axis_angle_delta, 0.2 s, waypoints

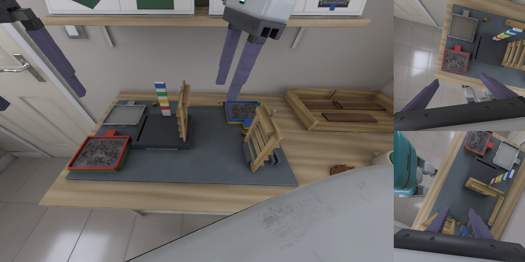R 398 -194 274, 2 15 -99, 100 -8 1, 60. L 467 199 293, 0 0 -100, 0 -100 0, 128. Base. Camera 143 -26 452, 61 -22 -76, -33 -94 0

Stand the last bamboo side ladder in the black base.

right position: -1.7 -2.2 -0.2; rotation: -0.12 0.02 0.99 20.7
left position: 0.0 0.0 0.0
